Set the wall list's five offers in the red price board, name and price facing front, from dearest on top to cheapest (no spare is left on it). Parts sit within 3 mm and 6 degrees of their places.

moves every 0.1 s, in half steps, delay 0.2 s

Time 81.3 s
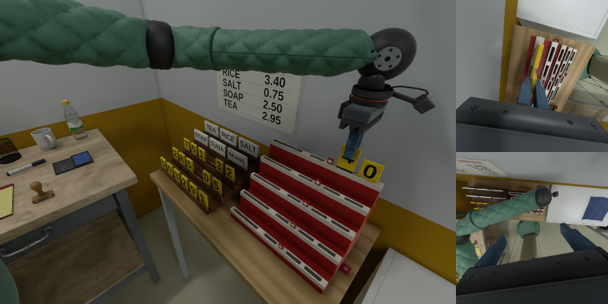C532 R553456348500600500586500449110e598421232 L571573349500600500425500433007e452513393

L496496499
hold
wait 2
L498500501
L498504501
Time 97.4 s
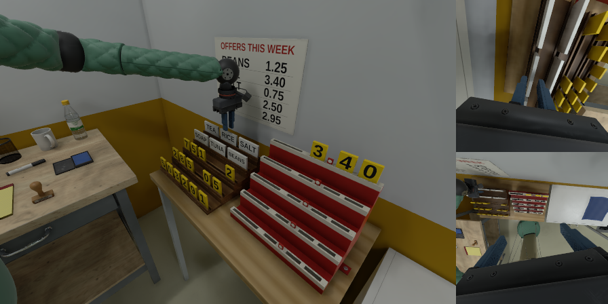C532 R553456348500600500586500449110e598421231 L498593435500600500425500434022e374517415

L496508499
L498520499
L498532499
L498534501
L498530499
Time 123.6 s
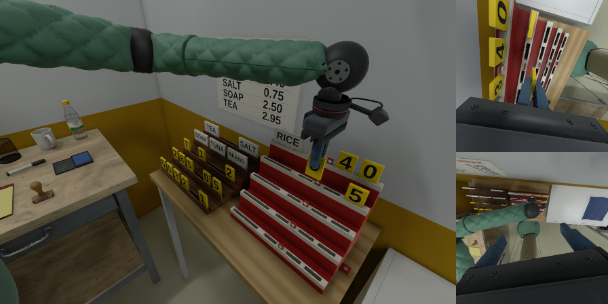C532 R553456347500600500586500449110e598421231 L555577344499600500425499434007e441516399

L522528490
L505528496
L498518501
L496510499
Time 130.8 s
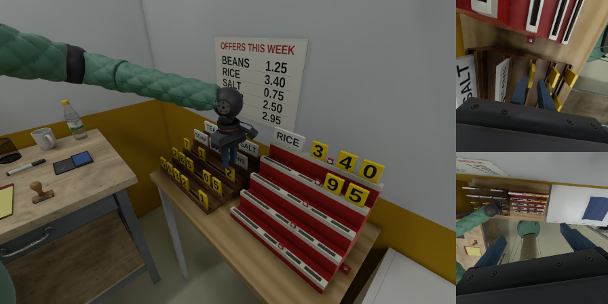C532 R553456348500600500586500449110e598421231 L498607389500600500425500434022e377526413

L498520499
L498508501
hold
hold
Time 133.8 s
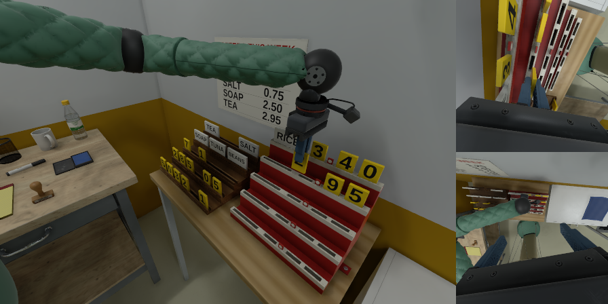C532 R553456347500600500586500449110e598421231 L549581356499600500425500433007e431517403

L499508496
L498502499
hold
hold
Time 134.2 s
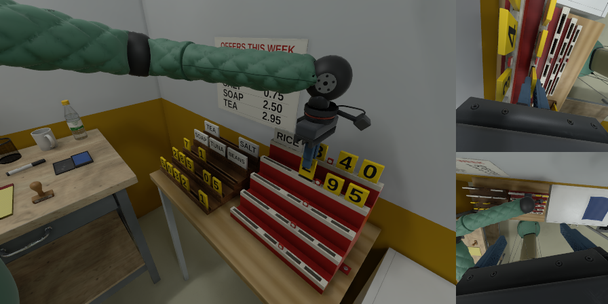C532 R553456348500600500586500449110e598421232 L550584355500600500425500433007e433519402

L498500499
L498504501
L498510501
L496512501
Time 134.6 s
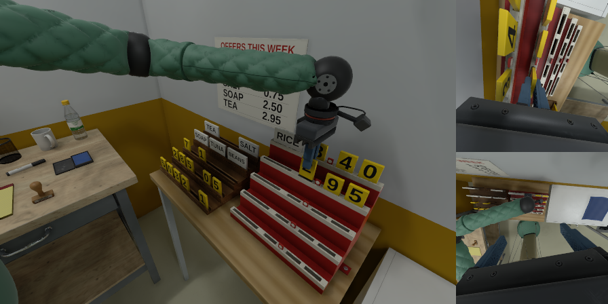C532 R553456347500600500586500449110e598421231 L551585355500600500425500434007e433519402

L496514499
L496514499
L498510499
L498504499
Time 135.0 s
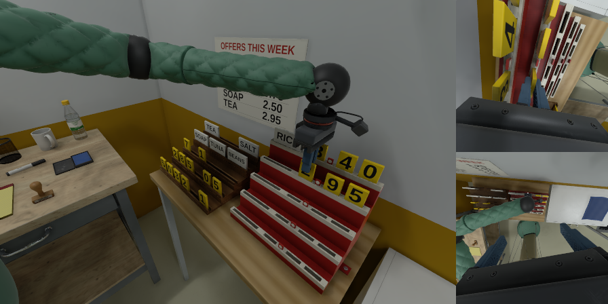C532 R553456348500600500586500449110e598421231 L550588355500600500425500433007e433521402

hold
hold
hold
L498498499499500498510
L498498499499500498506
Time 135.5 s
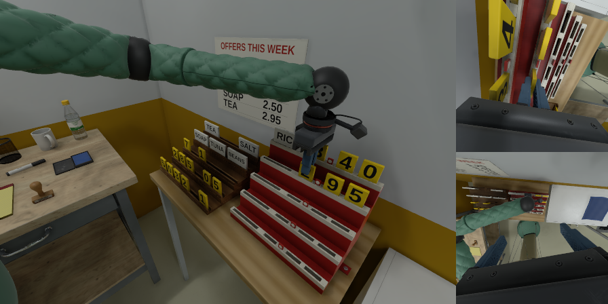C532 R553456347500600500586500449110e598421231 L550589355500600500425500433007e433521401

hold
hold
hold
hold
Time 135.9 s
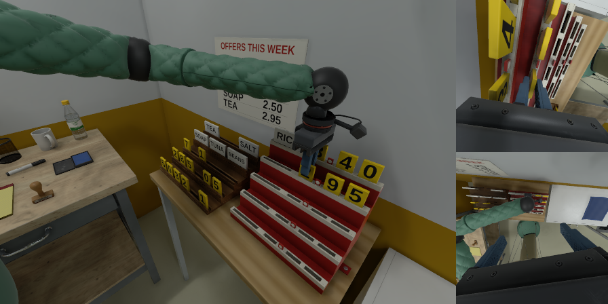C532 R553456348500600500586500449110e598421231 L551589355500600500425500433013e433522401

hold
hold
hold
L498498499
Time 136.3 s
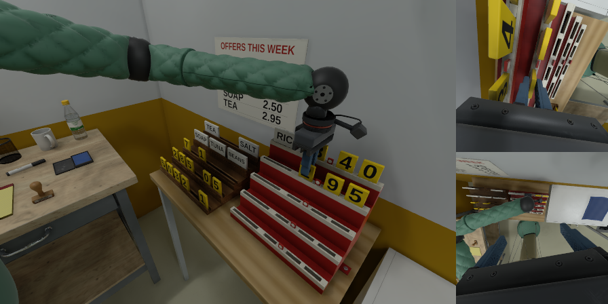C532 R553456347500600500586500449110e598421231 L550589355500600500425500433013e433522402

hold
hold
L496482499500500500509
L496462499e509478502
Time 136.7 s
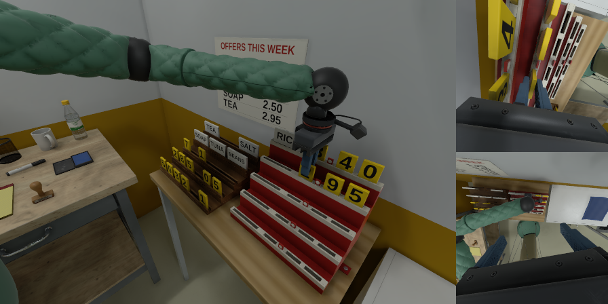C532 R553456348500600500586500449110e598421231 L551589355500600500425500433013e433522401

L496432501e511466503
L491410506e504460507
L479410522e489462513
L464420543e468464521
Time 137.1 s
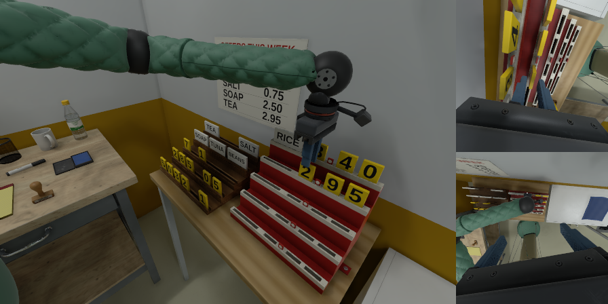C532 R553456348500600500586500449110e598421231 L550577356500600500425500433022e432515403

L448448568e447474527
L438468583
L430490592
L429504590
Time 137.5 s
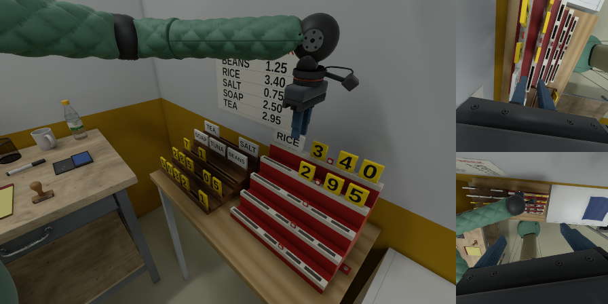C532 R553456348500600500586500449110e598421232 L541565369501600500425501433022e420508410

L433516589
L435520588e435504514
L433522589
L430522592
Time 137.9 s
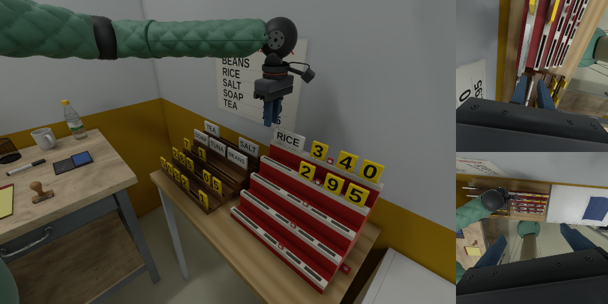C532 R553456348500600500586500449110e598421231 L527568389501600500425500434022e402508414

L430524592
L433522589
L431524589e445506503
L432524591e451504501
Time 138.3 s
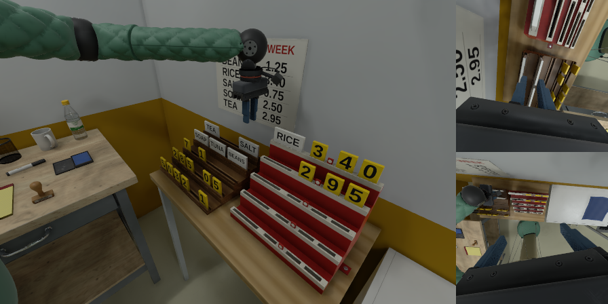C532 R553456348500600500586500449110e598421231 L513573409501600500425500434022e386510416

L433524589e456506499
L434526586
L433528589
L435526588
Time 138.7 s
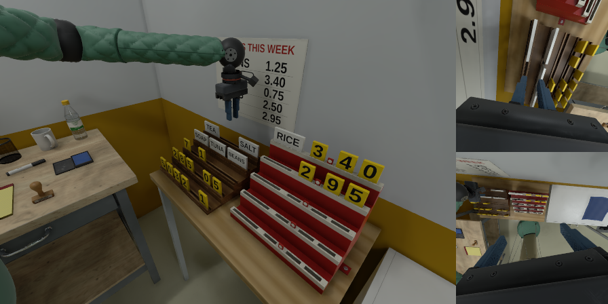C532 R553456348500600500586500449110e598421231 L498579428500600500425500434022e372510416

L434528586
L436534584e481510497
L443536572
L458532557
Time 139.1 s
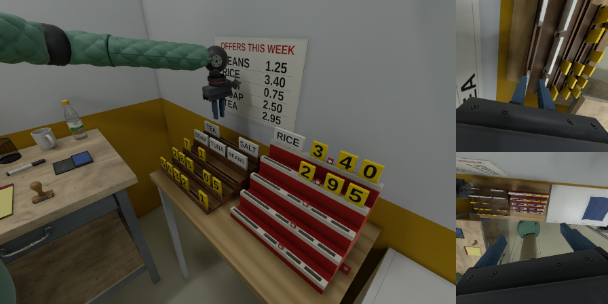C532 R553456348500600500586500449110e598421231 L485587447500600500425500434022e363512415

L474526534
L488518516
L495508504
L498502499
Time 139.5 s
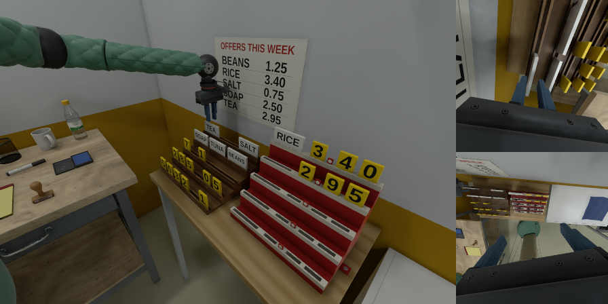C532 R553456348500600500586500449110e598421231 L479593456501600500425500433022e360514415

hold
hold
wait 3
L499498498
hold
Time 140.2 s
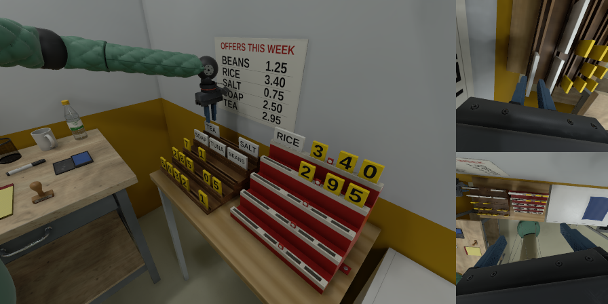C532 R553456348500600500586500449110e598421231 L479594456500600500425500433022e360514415

hold
L499496496
hold
L498502499
L498514499
L499526498501500502500
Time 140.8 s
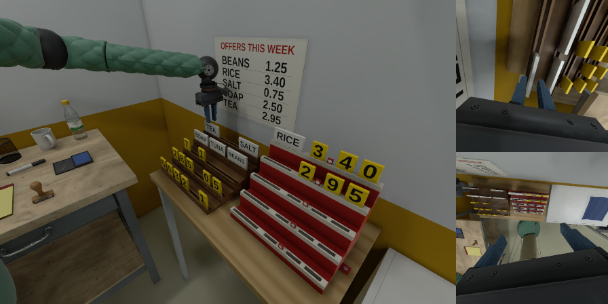C532 R553456348500600500586500449110e598421231 L479594456500600500425500433022e360514415

L499534498
L498532499500500500500
L498524499
L498514499
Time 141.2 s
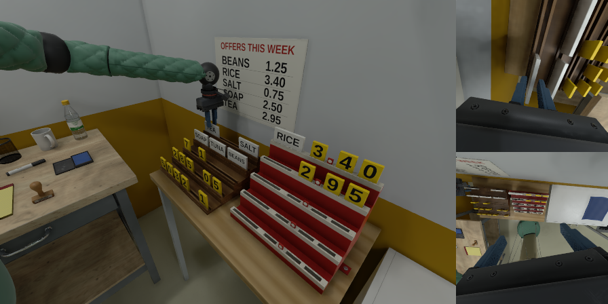C532 R553456348500600500586500449110e598421231 L479601456500600500425500433022e362518414

hold
hold
L499496498500500500478
hold
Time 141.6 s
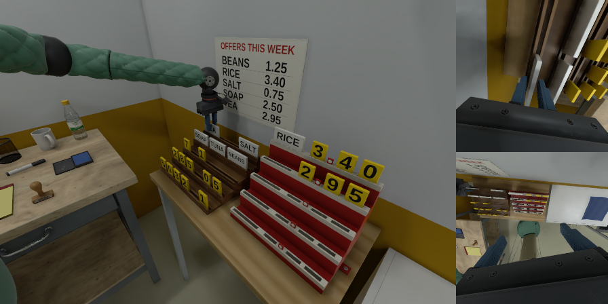C532 R553456348500600500586500449110e598421231 L479603456500600500425500433022e362519414

hold
hold
hold
hold
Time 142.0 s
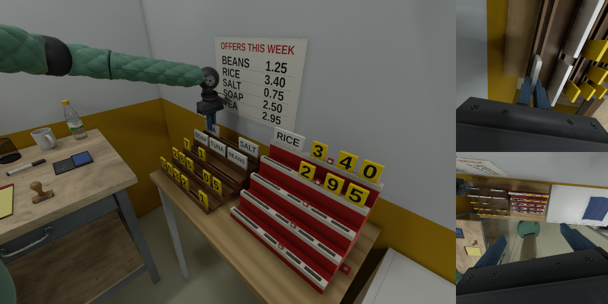C532 R553456348500600500586500449110e598421231 L479603456500600500425500433007e362519414

L499482498e518494504
L499466496
L502442491
L508428483
L523426463
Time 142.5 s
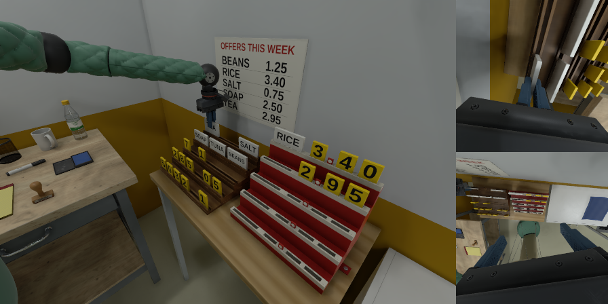C532 R553456348500600500586500449110e598421231 L479597456500600500425500434007e361516415

L538438440e535482507
L551450422e545488506
L555466414e551498505
L562480408e557504503
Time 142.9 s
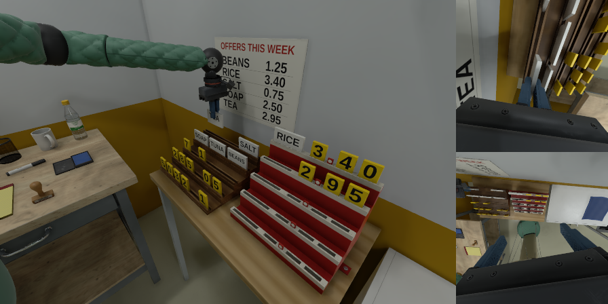C532 R553456348500600500586500449110e598421231 L487584444500600500425500433007e364511416

L561486411
L558488409
L557490406
L558490408e570510498
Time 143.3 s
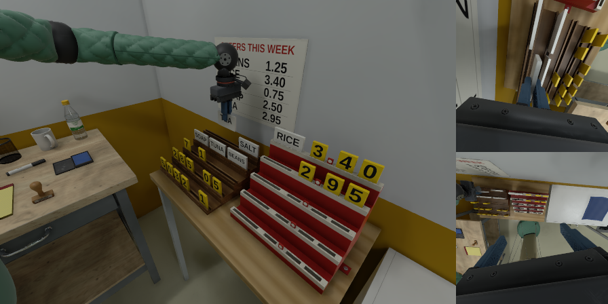C532 R553456348500600500586500449110e598421231 L500581425499600500425500434007e374511416

L560490407e574508496
L558490409e575510494
L558492408e576512492
L558494409
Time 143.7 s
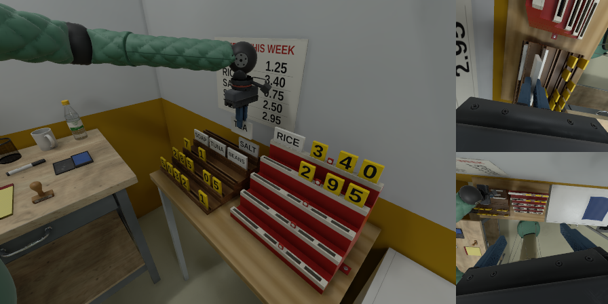C532 R553456347500600500586500449110e598421231 L513580406500600500425500433007e387512416

L558496409
L556500410
L555502412
L546508425e569514481
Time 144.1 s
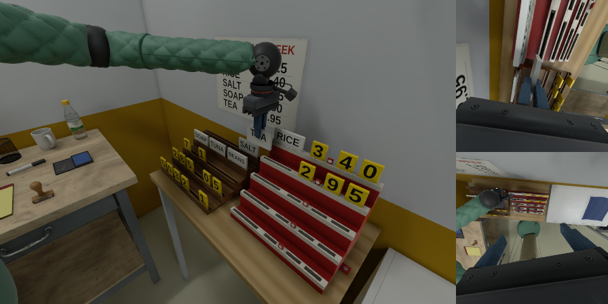C532 R553456348500600500586500449110e598421231 L526579386499600500425500433007e403515413

L536514441499500498500
L521516463
L508514483
L500506494
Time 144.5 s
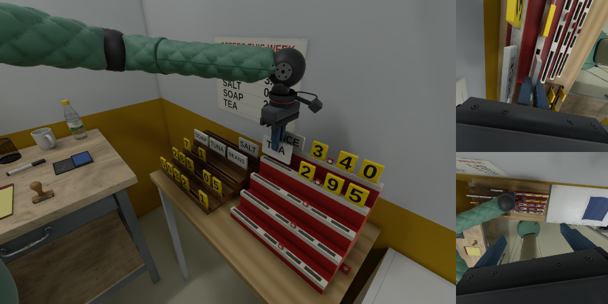C532 R553456347500600500586500449110e598421231 L535583373500600500425500433007e413517410

hold
L498498499
hold
hold
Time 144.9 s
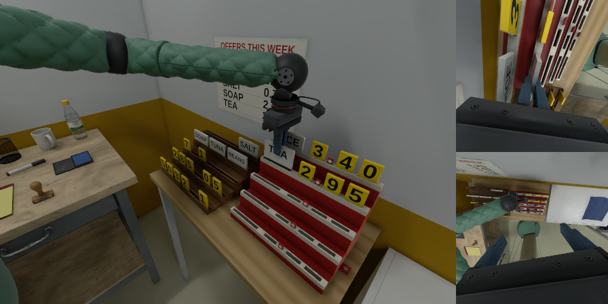C532 R553456348500600500586500449110e598421231 L535584373500600500425500433007e414518410

hold
hold
hold
L494496502
L492496502
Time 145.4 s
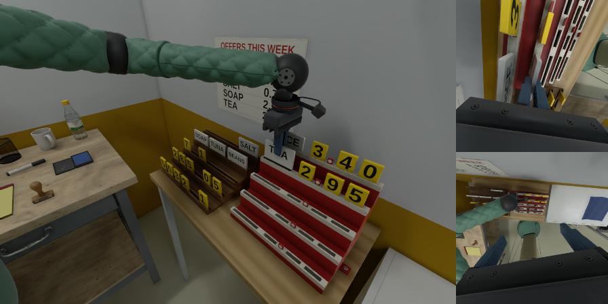C532 R553456347500600500586500449110e598421231 L535584373500600500425500433007e414518410

hold
hold
hold
L499500498
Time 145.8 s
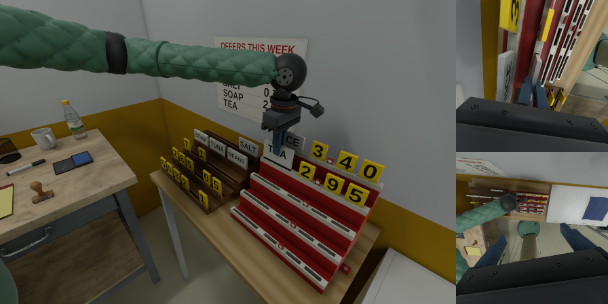C532 R553456348500600500586500449110e598421231 L534584373500600500425500433007e413518410

L499504498
L498508499
L496512499
L496514499
L496514499
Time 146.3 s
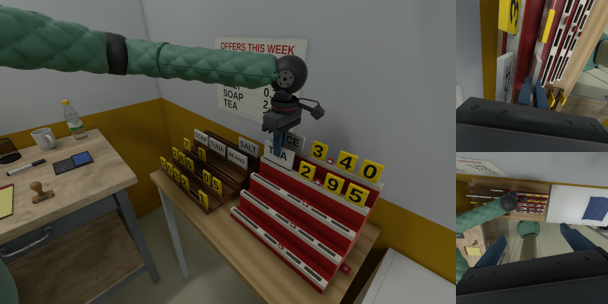C532 R553456348500600500586500449110e598421231 L535586373500600500425500433007e414519409

L498510499
L498506499
hold
hold
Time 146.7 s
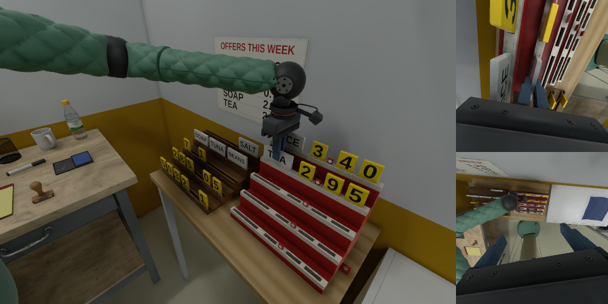C532 R553456348500600500586500449110e598421231 L535589373500600500425500433007e414521409

L496500499500500500510
L496500499500500500506
hold
hold
